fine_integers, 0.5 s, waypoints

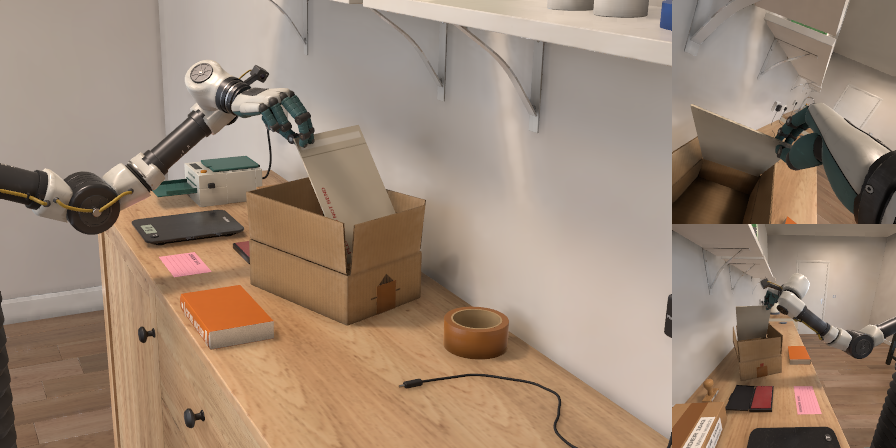R 682 -318 1146, 41 -50 -76, 23 -75 62, 0, tips 15 41 123, 23 53 124, 5 54 123, -10 43 56, -22 42 51. Camera 85 -1834 1517, 38 87 -31, 92 -40 0
68231,-31845,114606,24379,4722,4377,0,1475,4075,12274,2337,5291,12368,481,5443,12279,-1004,4301,5566,-2203,4185,5051

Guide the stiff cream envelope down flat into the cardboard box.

68758,-33312,107833,24378,4716,4376,0,1717,5258,11845,2066,4251,11878,534,4596,11770,-1016,4326,5557,-2134,4104,5116
